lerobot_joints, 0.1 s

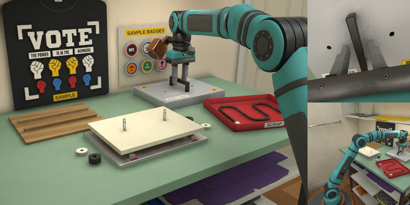R joints 14 31 65 0 84 -14, 934 -213 66, 0 0 -100, 0 100 0, 36. Camera -69 590 432, 78 -53 -34, -56 -83 2
{"j1.pos": 13.7, "j2.pos": 30.9, "j3.pos": 65.0, "j4.pos": 0.2, "j5.pos": 83.6, "j6.pos": -13.8, "grip.pos": 32}

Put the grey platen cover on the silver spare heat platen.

{"j1.pos": 13.7, "j2.pos": 30.8, "j3.pos": 66.9, "j4.pos": 0.2, "j5.pos": 81.7, "j6.pos": -13.9, "grip.pos": 32}
